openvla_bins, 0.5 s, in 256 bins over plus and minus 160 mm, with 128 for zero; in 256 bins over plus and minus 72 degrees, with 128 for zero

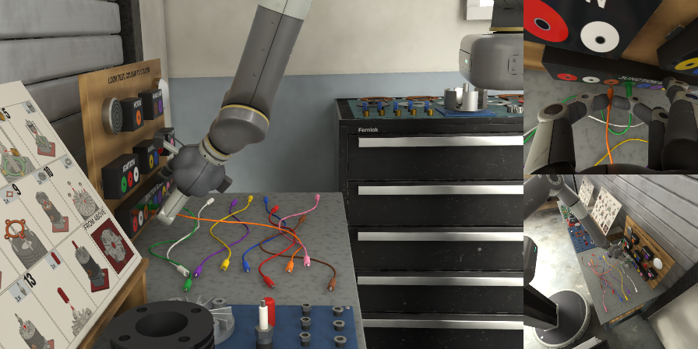R -197 72 1160, -61 62 49, 12 -54 83, 3, tips 0 -15 159, 30 95 176, 0 11 160, -30 94 176. Base. Camera 411, -3 -97 -24

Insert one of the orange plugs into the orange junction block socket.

121 128 129 128 128 128 0 128 128 128 128 128 128 128 128 128 128 128 128 128 128 128
